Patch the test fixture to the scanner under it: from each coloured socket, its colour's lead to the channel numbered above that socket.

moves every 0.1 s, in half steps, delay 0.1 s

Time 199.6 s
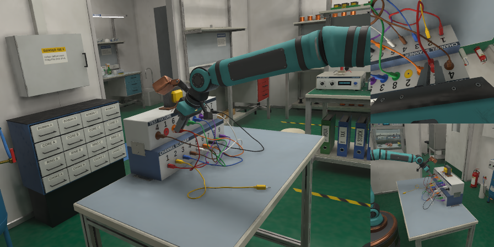C515 R486580513453581534441500419012

hold
hold
hold
hold
R502498501
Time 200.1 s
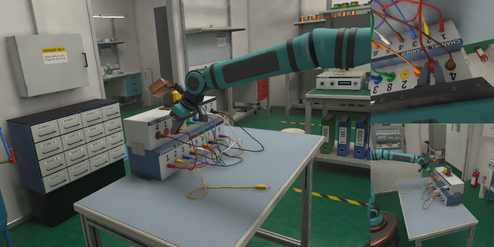C515 R483582515453581535441500419012

hold
hold
R501498498
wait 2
R500498500507502510500
R498498499512502518500
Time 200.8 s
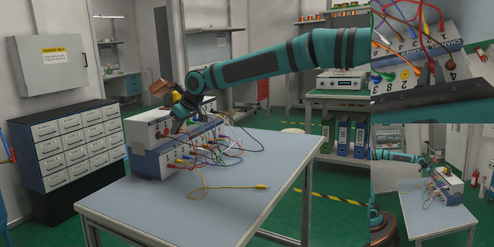C515 R483582515453581535441500419012

R496496502513500516500
R491498506506500509500
R485498511
R484498513
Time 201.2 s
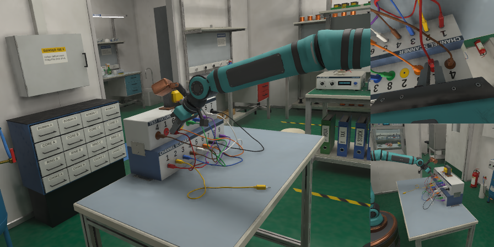C515 R482582516446575540441500419012

R485496511
R485498511
R482498512
R484498513
